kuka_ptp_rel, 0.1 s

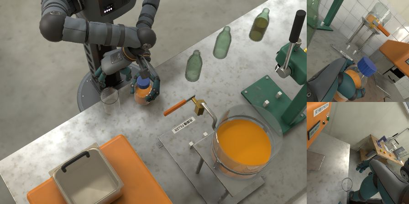R joints 134 21 -124 101 -54 109 -4, 360 -160 1092, 0 0 -100, -42 -91 0, 66, tips 14 6 125, 24 87 125, 6 87 125, -10 40 66, -21 39 60. L joints -14 15 -46 114 -63 -29 147, 367 -64 891, 49 -85 -22, -87 -50 0, 46, tips 13 -11 123, 20 -72 125, 4 -73 126, -12 -78 122, -28 -82 109. Torso joints 743. Camera 948 -432 2271, -35 25 -90, 57 82 1

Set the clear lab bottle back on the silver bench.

R: PTP_REL {A1 -0.02, A2 -0.02, A3 -0.01, A4 -0.06, A5 -0.01, A6 0.01, A7 -0.04}
R: GRIP(66.7)
L: PTP_REL {A1 0.04, A2 0.01, A3 0.00, A4 -0.01, A5 0.05, A6 -0.01, A7 -0.02}
L: GRIP(47.3)
L: SET_thumb({thumb_x 0.4, thumb_y 1.4, thumb_z 0.0})
L: SET_index({index_x 0.1, index_y -1.3, index_z 0.2})
L: SET_middle({middle_x 0.0, middle_y -1.6, middle_z 0.1})
L: SET_ring({ring_x 0.0, ring_y -1.6, ring_z 0.1})
L: SET_little({little_x 0.5, little_y -1.2, little_z -0.1})
